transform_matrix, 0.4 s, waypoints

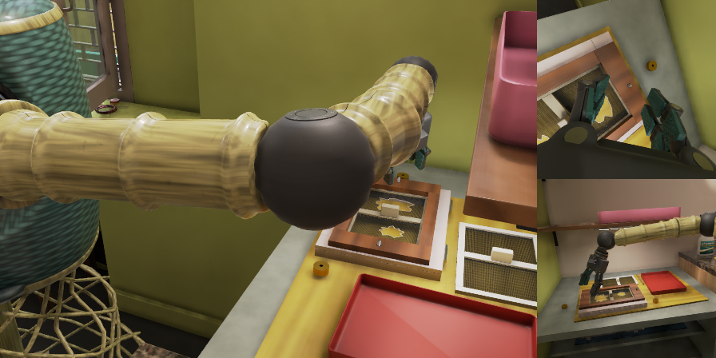R 802 62 101, 15 42 -89, 91 30 29, 64. Camera 456 -902 564, 7 89 -45, 100 -7 0
matrix: -0.388 0.910 0.146 0.802 0.856 0.298 0.422 0.062 0.341 0.289 -0.895 0.101; gripper: 0.064

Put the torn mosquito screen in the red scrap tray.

matrix: -0.002 0.975 0.223 0.776 0.789 -0.136 0.599 0.003 0.614 0.177 -0.769 0.097
